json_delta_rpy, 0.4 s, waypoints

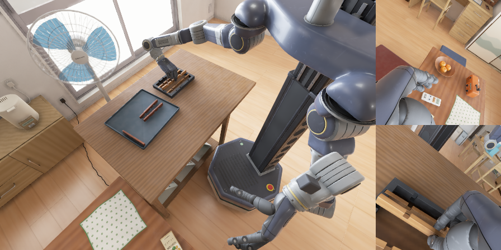R 303 -528 39, -8 14 -99, -44 88 16, 0, tips 16 38 125, 16 57 126, 7 44 67, -10 42 59, -22 40 53. L 403 299 306, 67 -55 -50, -46 -84 31, 96, tips 15 12 123, 21 -106 124, 4 -106 125, -13 -107 122, -28 -104 102. Base. Camera 514 338 815, -17 -54 -82, -93 37 -5

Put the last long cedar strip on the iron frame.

{"right": {"position": {"x": -0.1, "y": 0.2, "z": -1.1}, "grip": 0.05, "thumb": {"thumb_x": 0.2, "thumb_y": -5.4, "thumb_z": 0.2}, "index": {"index_x": -0.5, "index_y": 5.3, "index_z": 0.2}, "middle": {"middle_x": 0.0, "middle_y": 0.0, "middle_z": 0.9}, "ring": {"ring_x": -0.1, "ring_y": -0.8, "ring_z": 0.6}, "little": {"little_x": 0.1, "little_y": 0.0, "little_z": 0.9}}, "left": {"position": {"x": 0.1, "y": -0.1, "z": 0.1}, "rotation": {"roll": 0.0, "pitch": -0.1, "yaw": 0.0}}, "base": {"forward": 0.0, "left": -0.1, "turn_left": 0.0}}
